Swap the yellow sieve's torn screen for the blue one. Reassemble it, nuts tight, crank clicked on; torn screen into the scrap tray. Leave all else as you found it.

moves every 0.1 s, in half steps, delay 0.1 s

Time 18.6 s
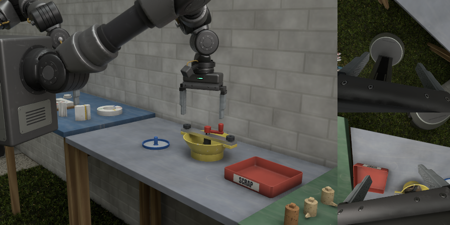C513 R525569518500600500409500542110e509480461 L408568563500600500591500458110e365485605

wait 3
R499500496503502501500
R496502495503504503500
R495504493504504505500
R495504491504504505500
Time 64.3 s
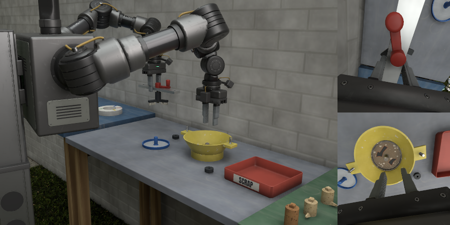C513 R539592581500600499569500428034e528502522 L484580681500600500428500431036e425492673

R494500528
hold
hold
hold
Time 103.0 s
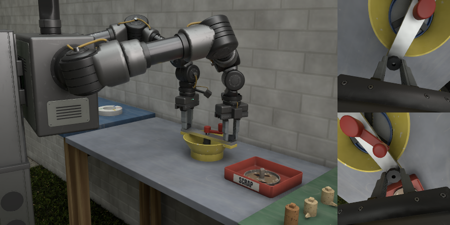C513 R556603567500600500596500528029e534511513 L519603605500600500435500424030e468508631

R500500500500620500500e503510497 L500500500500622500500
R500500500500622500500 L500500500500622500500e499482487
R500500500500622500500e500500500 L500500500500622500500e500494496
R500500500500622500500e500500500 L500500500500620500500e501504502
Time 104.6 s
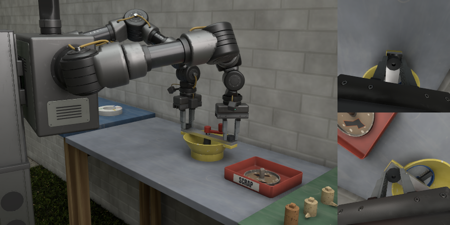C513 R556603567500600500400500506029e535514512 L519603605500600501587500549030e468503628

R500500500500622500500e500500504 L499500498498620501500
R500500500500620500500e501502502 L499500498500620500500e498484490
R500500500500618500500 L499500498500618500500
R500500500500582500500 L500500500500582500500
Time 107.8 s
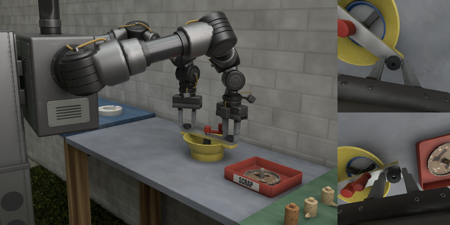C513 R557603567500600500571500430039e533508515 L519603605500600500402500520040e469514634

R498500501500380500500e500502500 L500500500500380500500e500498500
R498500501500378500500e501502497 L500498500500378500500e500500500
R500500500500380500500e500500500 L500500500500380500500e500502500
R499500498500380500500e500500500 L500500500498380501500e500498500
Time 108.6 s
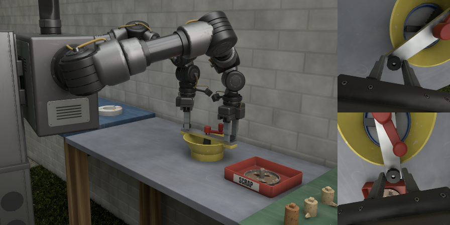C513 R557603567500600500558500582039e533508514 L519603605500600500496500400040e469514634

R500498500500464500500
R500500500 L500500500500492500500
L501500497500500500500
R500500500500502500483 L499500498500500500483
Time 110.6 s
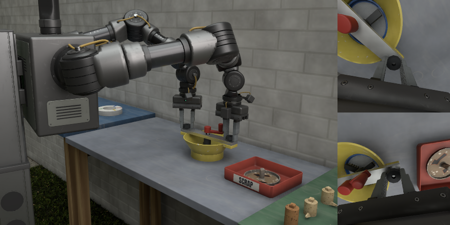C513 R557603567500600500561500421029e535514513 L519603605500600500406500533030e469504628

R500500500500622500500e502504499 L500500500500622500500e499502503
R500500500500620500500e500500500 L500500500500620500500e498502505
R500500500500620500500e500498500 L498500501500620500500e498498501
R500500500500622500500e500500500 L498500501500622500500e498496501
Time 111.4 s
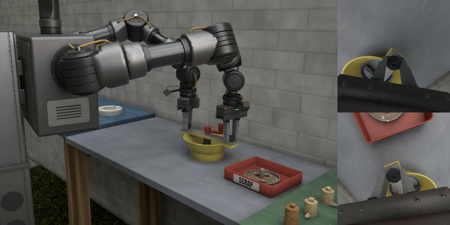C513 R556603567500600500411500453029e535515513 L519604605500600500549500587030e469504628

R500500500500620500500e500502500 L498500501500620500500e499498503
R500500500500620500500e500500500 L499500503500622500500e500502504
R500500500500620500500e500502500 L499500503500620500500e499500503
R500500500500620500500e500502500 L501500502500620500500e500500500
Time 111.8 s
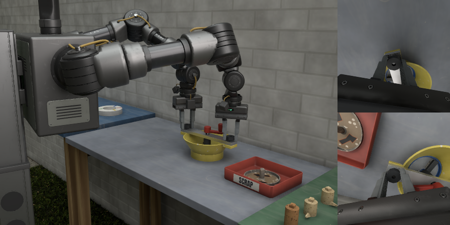C513 R556603567500600500407500538029e535515512 L519604605500600500598500519030e469504628

R500500500500620500500 L500500500500620500500
R500500500500618500500e504516494 L500500500500618500500
R500500500500582500500 L500500500500582500500
R500500500500536500500 L500500500500536500500
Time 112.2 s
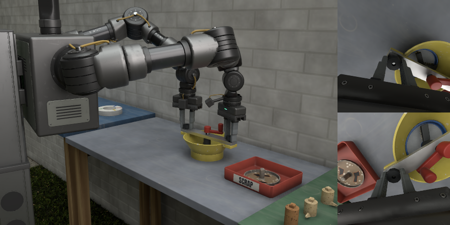C513 R556604567500600500466500594029e535517512 L519604605500600500580500440030e468501627

hold
hold
R500500500500500500510 L500500500500498500510
hold
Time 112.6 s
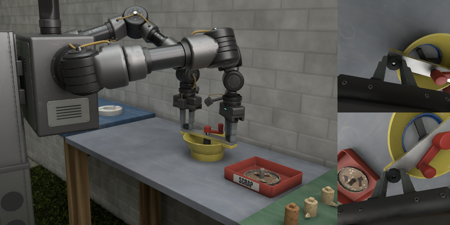C513 R556604567500600500473500596029e536518512 L519604605500600500575500434030e468500626

hold
R500500500
R500500500500496500500 L500498500500498500500
R500500500500462500500 L500498500500470500500
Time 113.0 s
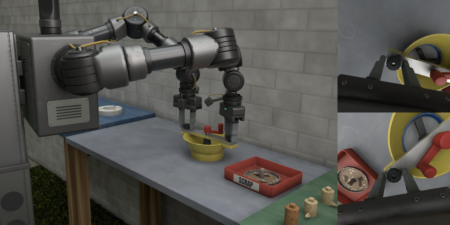C513 R557604567500600500473500596039e536518512 L519604605500600500576500434040e468500626

R500500500500418500500 L500500500500432500500
R500498500500392500500e494476507 L500500500500410500500
R498498501500384500500 L498500501500404500500
R498500501500382500500 L497500499500402500500
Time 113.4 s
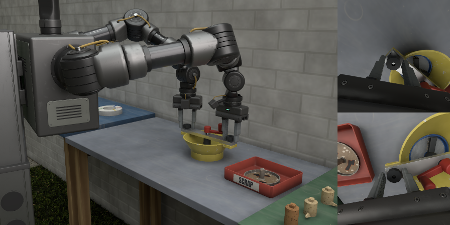C513 R557604567500600500424500565039e535515512 L519604605500600500597500477040e469503628

R500500500500384500500e491472510 L500500500500402500500
R500500500500384500500 L500500500500404500500
R500498500500384500500e494482507 L500500500500404500500
R500500500500384500500 L500500500500404500500
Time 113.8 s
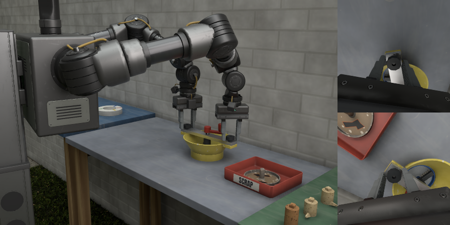C513 R556604567500600500401500487039e533509514 L519604605500600500589500545040e469508631

R500500500500384500500e499498503 L500500500500404500500
R500500500500384500500e501504497 L500500500500404500500
R500500500500384500500 L499500498500404500500e500514506
R500500500500382500500e500498500 L499500498500402500500e499504503
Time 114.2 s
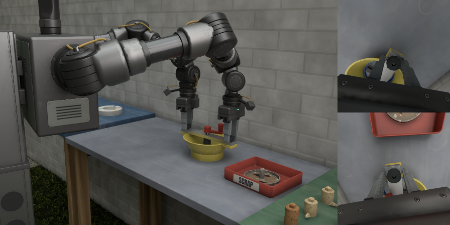C513 R556604567500600500443500418039e533509515 L519604605500600500539500592040e469513633

R498498501500382500500e503506497 L500498500500402500500e500500500
R499500498500386500500 L500500500500404500500e500502500
R502500499500384500500e499498498 L500500500500404500500e500500500
R500500500500382500500e503504497 L498500501500404500500e499500498
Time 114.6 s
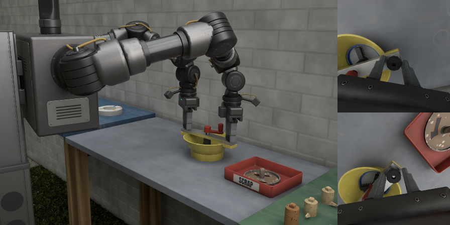C513 R557604567500600500523500403039e533508515 L519604605500600500471500596040e469514634

R500500500500386500500 L500498500500404500500e500500500
R500500500500422500500 L499500498500434500500
R498498501500466500500
hold
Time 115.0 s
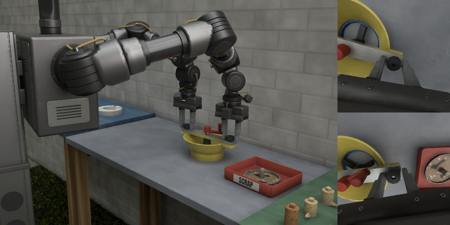C513 R557604567500600499578499438039e532508515 L519604605500600500425500566040e469514634

L500500500500500500500
hold
R500500500500500500481 L500500500500500500481
hold
hold
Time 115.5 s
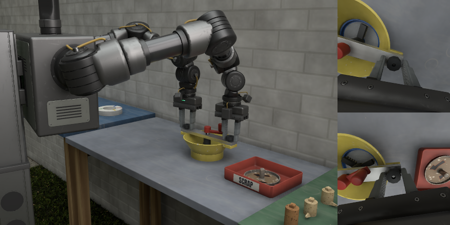C513 R556604567500600499579500438030e532507515 L519604605500600500425500566032e469514634

hold
R500500500500504500500 L500498500500504500500
R500500500500536500500 L500500500500536500500
R500500500500576500500 L500500500500576500500
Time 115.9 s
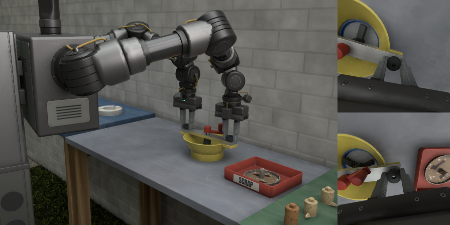C513 R556604567500600499577500436029e532507515 L519604605500600500427500568030e469514634

R500500500500602500500 L500500500500600500500
R500500500500608500500 L500500500500608500500e499468485
R500500500500606500500 L500500500500608500500
R500500500500608500500 L500500500500608500500
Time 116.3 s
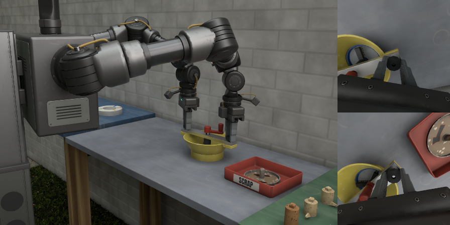C513 R556604567500600500516500401029e534512514 L519604605500600500489500599030e469510632

R500500500500610500500e503510497 L499500498500608500500
R500500500500606500500 L499500498500606500500
R500500500500600500500e500498500 L500500500499600498500e499486492
R498500501500592500500 L500500500499592498500
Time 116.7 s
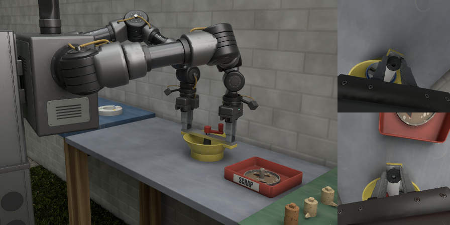C513 R557604567500600500442500418029e535515513 L519604605499600500562500579030e469504628

R498500501500582500500e498494501 L500500500499584498500e499500503
R500500500500574500500 L500498500500574500500
R500500500500560500500 L499498498500560500500e500504504
R500500500500548500500 L499498498500546500500
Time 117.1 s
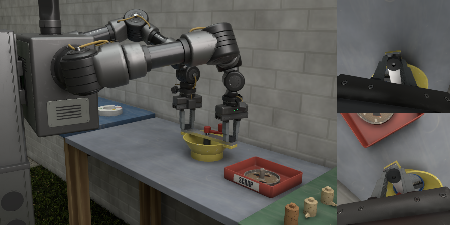C513 R556604567500600500407500462029e535515512 L519604606500600500594500533030e469503628

R500500500500530500500 L499498498500528500500e500508506
L499498498500514500500
hold
hold
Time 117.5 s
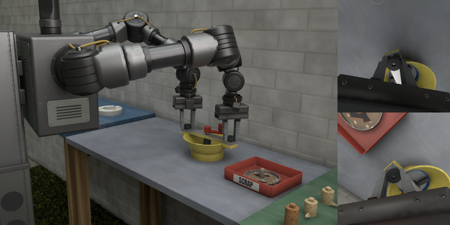C513 R556604566500600500402500478029e535516512 L519604606500600500599500517030e469505629

R501500502500502500518 L499498498500502500518
hold
hold
hold
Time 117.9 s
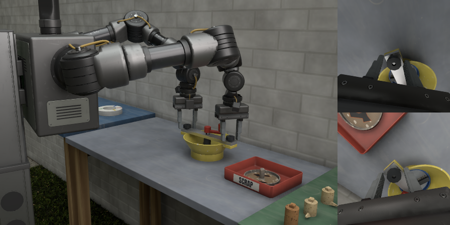C513 R556604567500600500402500479047e535516512 L519604605500600501599500516048e469504629

R500490500e497486503 L500492500
R499468498e494464500 L500470500
R499442498e490448497 L497442499
R497420497e485434495 L494420500
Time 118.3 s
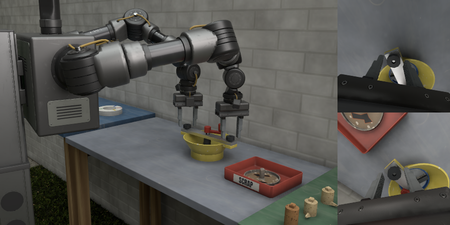C513 R557600567500600500402500479047e535513512 L520600605500600500599500516048e468503629

R489412487e483424485 L482412498
R473416470e489428459 L460416496
R463432454e493440443 L440432495
R458446447e491444437 L433448494
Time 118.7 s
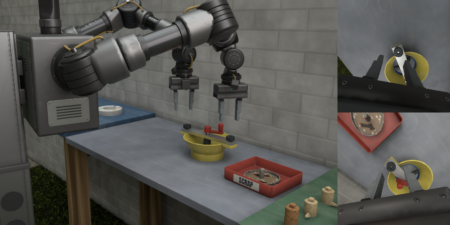C513 R553583562500600500402500479047e532498508 L514583605500600501599500516048e463490630

R461458449e490452442 L438460494
R466468457 L447468495
R476478471 L463478497
R490490485 L482490498
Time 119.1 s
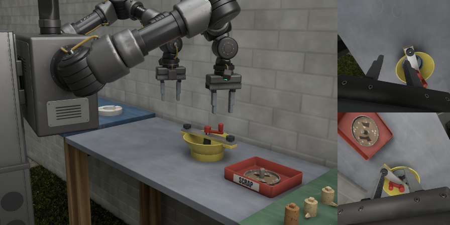C513 R545574553500600500402500479047e530489496 L502574603500600501599499516048e454482637

hold
hold
hold
R498500501
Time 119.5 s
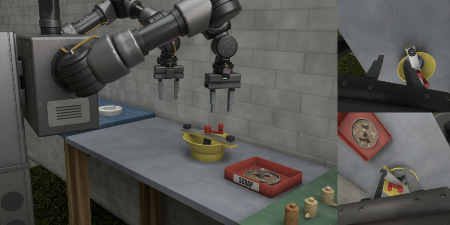C513 R545574552500600500402500479047e530488493 L500574604500600501599500516048e453481638

hold
hold
hold
hold
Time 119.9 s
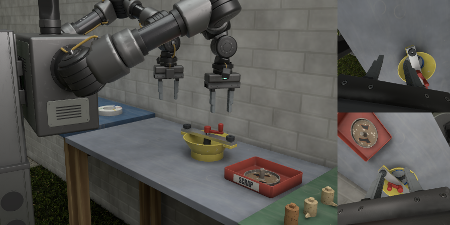C513 R545574552500600500402500479047e530488493 L500574603500600501599500516048e453481638

hold
hold
hold
hold
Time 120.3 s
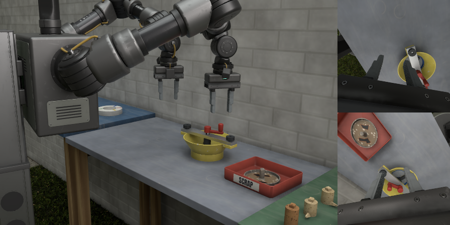C513 R545574552500600500402500479047e530488493 L500574603500600501599500516048e453481638

hold
hold
hold
hold
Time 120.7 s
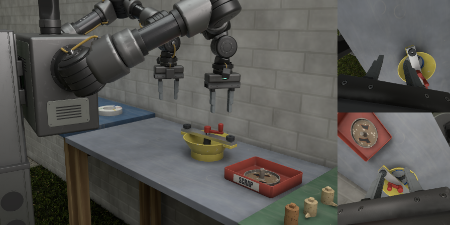C513 R545574552500600500402500479047e530488493 L500574603500600501599500516048e453481638

done
